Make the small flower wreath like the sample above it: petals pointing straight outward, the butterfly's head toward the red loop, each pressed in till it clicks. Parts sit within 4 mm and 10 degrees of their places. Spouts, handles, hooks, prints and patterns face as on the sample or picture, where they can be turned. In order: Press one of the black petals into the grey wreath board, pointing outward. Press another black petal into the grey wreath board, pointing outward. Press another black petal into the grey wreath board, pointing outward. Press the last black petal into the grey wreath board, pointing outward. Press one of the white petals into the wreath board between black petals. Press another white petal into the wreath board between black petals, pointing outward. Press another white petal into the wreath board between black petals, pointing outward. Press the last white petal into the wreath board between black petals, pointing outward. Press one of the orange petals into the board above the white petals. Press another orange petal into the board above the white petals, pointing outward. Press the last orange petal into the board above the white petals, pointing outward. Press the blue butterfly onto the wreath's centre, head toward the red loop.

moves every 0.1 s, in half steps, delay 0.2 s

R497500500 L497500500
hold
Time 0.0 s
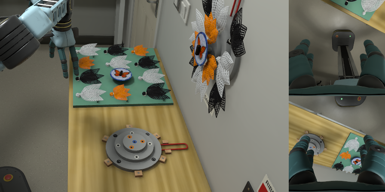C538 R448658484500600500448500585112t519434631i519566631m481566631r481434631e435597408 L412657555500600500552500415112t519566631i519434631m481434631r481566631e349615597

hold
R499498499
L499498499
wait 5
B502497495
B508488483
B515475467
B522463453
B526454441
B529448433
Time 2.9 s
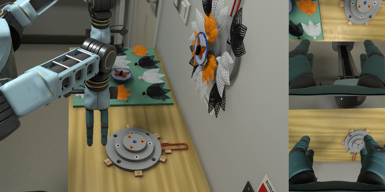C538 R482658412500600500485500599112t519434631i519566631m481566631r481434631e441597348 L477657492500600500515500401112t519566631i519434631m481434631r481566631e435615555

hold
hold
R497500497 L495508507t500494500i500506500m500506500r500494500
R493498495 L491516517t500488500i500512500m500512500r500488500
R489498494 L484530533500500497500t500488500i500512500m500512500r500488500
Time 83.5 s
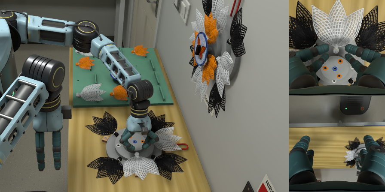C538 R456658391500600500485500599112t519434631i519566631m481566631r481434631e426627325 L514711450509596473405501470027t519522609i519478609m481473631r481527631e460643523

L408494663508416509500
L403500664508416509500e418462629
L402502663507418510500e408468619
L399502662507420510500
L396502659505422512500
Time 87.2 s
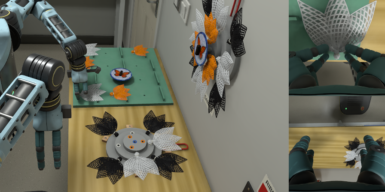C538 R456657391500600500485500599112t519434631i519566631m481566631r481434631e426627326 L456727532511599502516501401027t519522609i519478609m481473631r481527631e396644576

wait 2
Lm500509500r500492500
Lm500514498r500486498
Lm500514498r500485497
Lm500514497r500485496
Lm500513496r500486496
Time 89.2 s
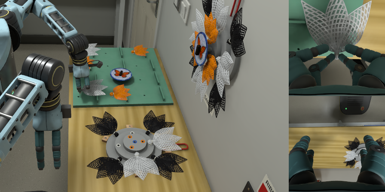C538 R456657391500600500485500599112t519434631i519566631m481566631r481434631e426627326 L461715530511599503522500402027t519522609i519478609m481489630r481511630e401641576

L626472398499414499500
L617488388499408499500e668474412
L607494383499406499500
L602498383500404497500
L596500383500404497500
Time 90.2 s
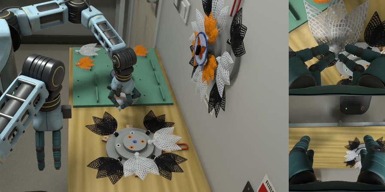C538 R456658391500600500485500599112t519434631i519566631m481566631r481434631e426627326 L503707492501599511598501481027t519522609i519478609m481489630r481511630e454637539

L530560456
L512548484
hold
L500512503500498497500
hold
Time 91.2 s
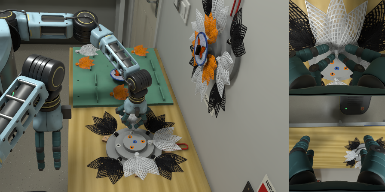C538 R456658391500600500485500599112t519434631i519566631m481566631r481434631e426627325 L512718480499599511599500514027t519522609i519478609m481489630r481510630e460643526

L496498504
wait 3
L499500501
L499504501
L499510501497498500500
L497512503
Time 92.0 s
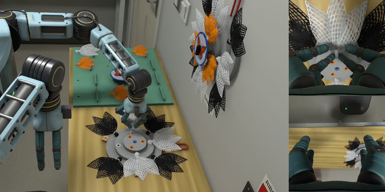C538 R456658391500600500485500599112t519434631i519566631m481566631r481434631e426627325 L512718480499599511599500514027t519522609i519478609m481489630r481510630e460643526

L497514503
L497514503500500500500
L499516501
L499514501
L499514501
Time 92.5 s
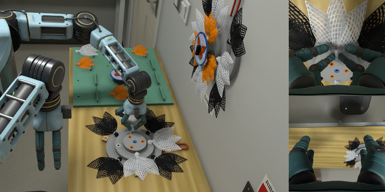C538 R456658391500600500485500599112t519434631i519566631m481566631r481434631e426627325 L512721480498599510599500515027t519522609i519478609m481489630r481510630e460645526

L499514501
L499516501
L497516503
L497518503
L497522503
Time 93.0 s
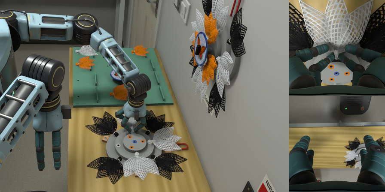C538 R456657391500600500485500599112t519434631i519566631m481566631r481434631e426627325 L512723480499599510599500515027t519522609i519478609m481489630r481511630e460646526

L498524504
L500500503
hold
hold
L497500503
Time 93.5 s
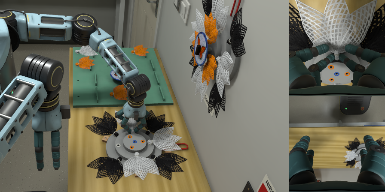C538 R456658391500600500485500599112t519434631i519566631m481566631r481434631e426627326 L512723480499600509599500515027t519522609i519478609m481488630r481511629e460646526

Lm500514494
hold
Lm500490500r500509499
Lm500492498r500507498
Lr500507498
L497500503m500490499r500510499
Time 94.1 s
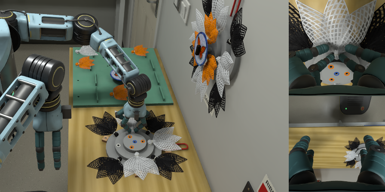C538 R456658391500600500485500599112t519434631i519566631m481566631r481434631e426627325 L512723480499599510599500515027t519522609i519478609m481484629r481515629e460646526

Lm500491502r500511502
Lr500508503
hold
Lm500499501
hold
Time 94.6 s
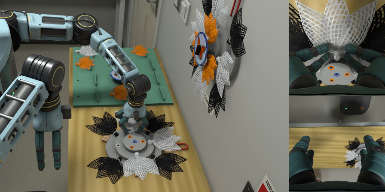C538 R456658391500600500485500599112t519434631i519566631m481566631r481434631e426627325 L512723480499599510599500515027t519522609i519478609m481473630r481527631e460646526

Lm500500501
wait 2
L499478501
L495456507
L483428532500508500500
L469416564501518501500
L448430604503530500500
L434454633503540500500
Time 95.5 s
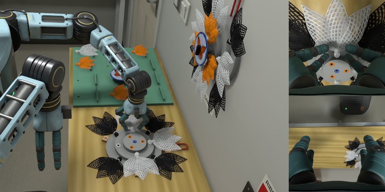C538 R456658391500600500485500599112t519434631i519566631m481566631r481434631e426627325 L510715484499599511599500512027t519522609i519478609m481473631r481527631e458642531

L425478652504544502500
L422492661504548502500
L417498662504548502500
L417498662506550500500e374496612
L416500663506550500500e365500599
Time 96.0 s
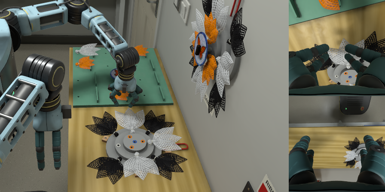C538 R456657391500600500485500599112t519434631i519566631m481566631r481434631e426627325 L498709511503599512599499484027t519522609i519478609m481473631r481527631e442637556

L416500663506550500500e357506584
L416500663506550500500e348510571
L416500663506552500500
L416500660504552499500
L415500662504552499500
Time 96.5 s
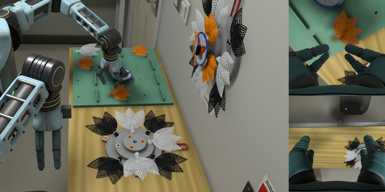C538 R456658391500600500485500599112t519434631i519566631m481566631r481434631e426627325 L485709540508599513589499455027t519522609i519478609m481473631r481527631e414638573

L413500660506552497500
L415500662506552497500
L413500660506552497500
L412500662506552497500
L410500660506552497500e405530476
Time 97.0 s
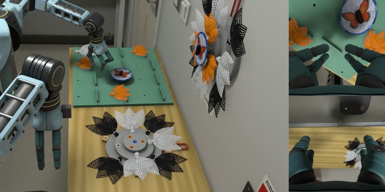C538 R456657391500600500485500599112t519434631i519566631m481566631r481434631e426627326 L470709570514598512569499427027t519522609i519478609m481473631r481527631e385644576

L409500659504552496500
L408500657504552496500
L408502654504552496500
L410510650504552496500
L417522638504548496500e499506499
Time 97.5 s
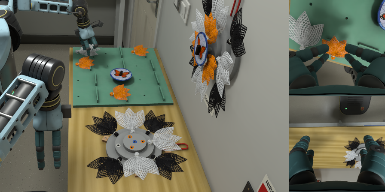C538 R456657391500600500485500599112t519434631i519566631m481566631r481434631e426627326 L452709604521598507537499407027t519522609i519478609m481473631r481527631e370649572

L439538602503536497500e510506502
L460546563
L480536529
L491522511503504500500
hold
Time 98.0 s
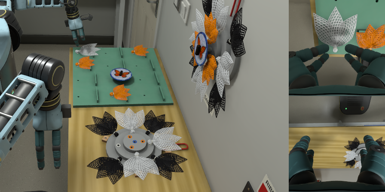C538 R456657392500600500485500599112t519434631i519566631m481566631r481434631e426627325 L441715623524597502515499401027t519522609i519478609m481473631r481527631e371649572

hold
hold
L499498499
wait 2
L499498496
L502496493
hold
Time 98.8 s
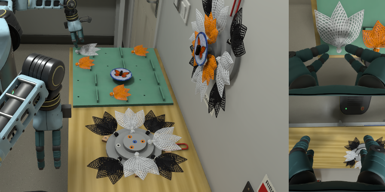C538 R456657391500600500485500599112t519434631i519566631m481566631r481434631e426627325 L441717624524597503514500401027t519522609i519478609m481473631r481527631e371649572

hold
hold
hold
L500514494500498500500
L502530493
L503544492501496499500
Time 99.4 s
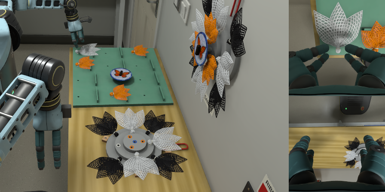C538 R456657391500600500485500599112t519434631i519566631m481566631r481434631e426627325 L441717623523597503514500401027t519522609i519478609m481473631r481527631e371649572

L502548493
L500542494
L500532497
L499518499
hold
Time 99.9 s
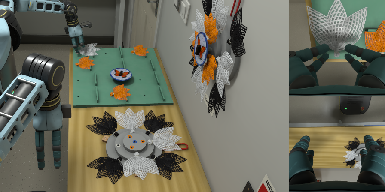C538 R456657391500600500485500599112t519434631i519566631m481566631r481434631e426627325 L442725622524597504516500401027t519522609i519478609m481473631r481527631e372649573

hold
hold
hold
Lm500510501r500492502
Lm500515497r500486498
Lm500515497r500485497
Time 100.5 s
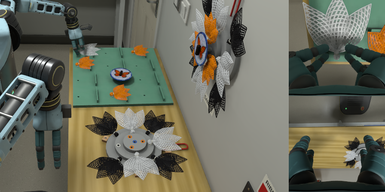C538 R456657391500600500485500599112t519434631i519566631m481566631r481434631e426627325 L442727622524597504516500401027t519522609i519478609m481477632r481524632e373649573

Lm500516495r500484495
Lm500514496r500486496
Lm500513496r500487496
Lm500514495r500487496
hold
Lr500487495
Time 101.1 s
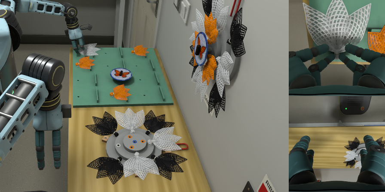C538 R456657391500600500485500599112t519434631i519566631m481566631r481434631e426627325 L442726622524597504516500401027t519522609i519478609m481489630r481511630e373649573

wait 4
L499502499
hold
hold
hold
L499480499
L502454496500498500500
L509416481500486500500e471504489
L520390460500472500500e467504487
L536394427500448500500e471502489
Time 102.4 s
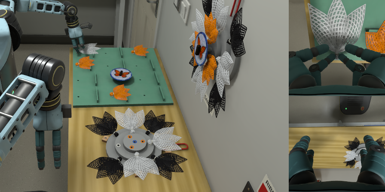C538 R456657392500600500485500599112t519434631i519566631m481566631r481434631e426627326 L442722621524597504518500402027t519522609i519478609m481490630r481511630e371649572

L550418400500430500500e483498494
L558452380500416500500e496498498
L560476370500410500500
L557490361499406499500
L555496358499406499500
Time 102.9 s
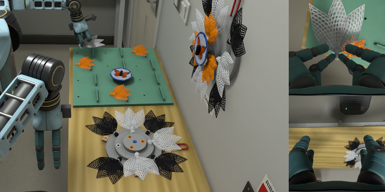C538 R456657391500600500485500599112t519434631i519566631m481566631r481434631e426627326 L451707604519597514557501418027t519522609i519478609m481490630r481511630e368649571

L551498354499406499500
L548498351499406499500
L545500345499406499500
L543500342499404499500
L541500338500404500500
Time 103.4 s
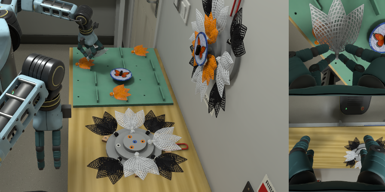C538 R456657391500600500485500599112t519434631i519566631m481566631r481434631e426627326 L461707576508597523594500467027t519522609i519478609m481490630r481511630e381645575

L543498334500404500500e659466493
L542498329500406500500e669464478
L543498328500406500500e669466463
L543498325500408500500e668472444
L545498324499410499500e658480429
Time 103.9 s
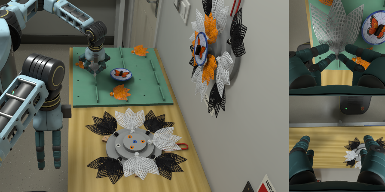C538 R456657391500600500485500599112t519434631i519566631m481566631r481434631e426627326 L470707541492597524594500534027t519522609i519478609m481490630r481511630e411639574

L545498324497412500500
L548500324497412500500
L549498325497414500500
L551498324497416500500
L553498324497418497500
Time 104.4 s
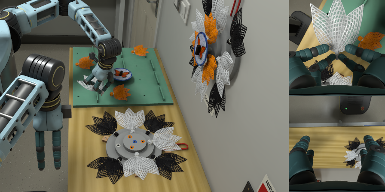C538 R456657391500600500485500599112t519434631i519566631m481566631r481434631e426627326 L478707508480597516560499580027t519522609i519478609m481490630r481511630e439636558

L556498324497418497500
L559500327497420497500
L562502330496420498500
L560518340496424498500
L555538355496432498500
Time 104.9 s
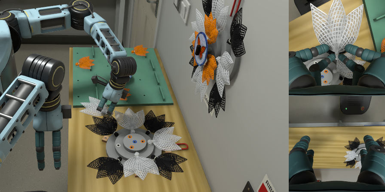C538 R456658391500600500485500599112t519434631i519566631m481566631r481434631e426627326 L489707474475597505511498599027t519522609i519478609m481490630r481511630e456639535

L540554396497450497500
L524558437497470497500
L513544472
hold
hold
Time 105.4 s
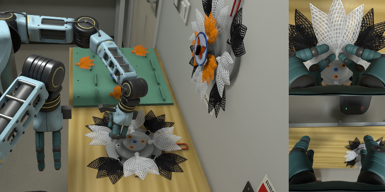C538 R456658391500600500485500599112t519434631i519566631m481566631r481434631e426627326 L495716458475597498485498599027t519522609i519478609m481490630r481511630e461646517

hold
hold
hold
hold
hold
L497498506
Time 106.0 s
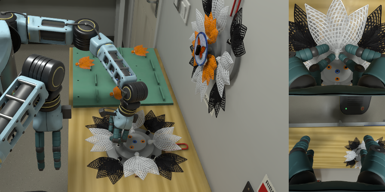C538 R456658391500600500485500599112t519434631i519566631m481566631r481434631e426627326 L496717457476597497484499599027t519522609i519478609m481489630r481512630e461646517

hold
L497498506
hold
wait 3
L497504503
L498508504
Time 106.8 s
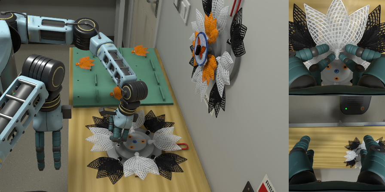C538 R456658391500600500485500599112t519434631i519566631m481566631r481434631e426627326 L496717458476597497484499599027t519522609i519478609m481489630r481512630e461646517

L498512504
L497514503
L499514501
L499514501
L499514501
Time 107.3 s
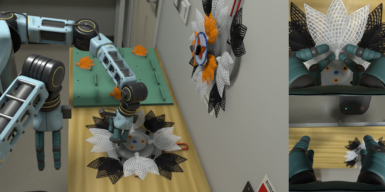C538 R456658391500600500485500599112t519434631i519566631m481566631r481434631e426627326 L496719458476597497485499599027t519522609i519478609m481489630r481512630e461647517

L497516503
L497516503
L497516503
L497516503
L497518503
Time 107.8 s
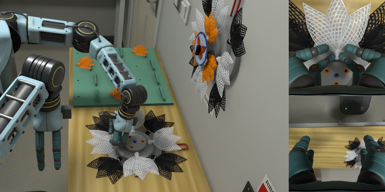C538 R456657391500600500485500599112t519434631i519566631m481566631r481434631e426627326 L496722458476597497484500599027t519522609i519478609m481489630r481511630e461649517

L497522503
L497524503
L499498501
hold
hold
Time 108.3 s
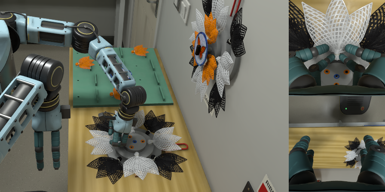C538 R456657391500600500485500599112t519434631i519566631m481566631r481434631e426627326 L496723458477597497484500599027t519522609i519478609m481489629r481512630e461649516

L497500503
hold
hold
Lm500491500r500510500
Lm500493498r500507498
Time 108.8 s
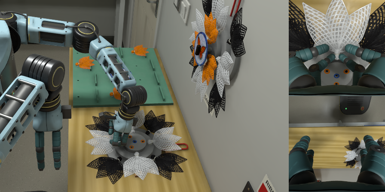C538 R456658391500600500485500599112t519434631i519566631m481566631r481434631e426627326 L496722458476597497484499599027t519522609i519478609m481489630r481512630e461649517

Lm500493498r500507498
Lm500491499r500510499
Lm500489501r500510501
Lm500491502r500508502
Lm500495502r500504502
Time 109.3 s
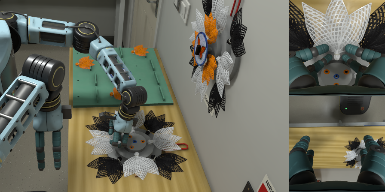C538 R456657391500600500485500599112t519434631i519566631m481566631r481434631e426627326 L496723458476597497484499599027t519522609i519478609m481478628r481523629e461649517

Lm500498502
Lr500500501
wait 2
L497478503
L497456506500504500500
L492430524500518500500
L485418549499538499500
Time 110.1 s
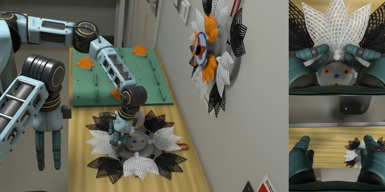C538 R456658391500600500485500599112t519434631i519566631m481566631r481434631e426627326 L496721458476597497485499599027t519522609i519478609m481473631r481527631e461648517

L481432577499560499500
L480456597499576499500
L482480608500586500500
L483492612500592500500
L488498611501594499500
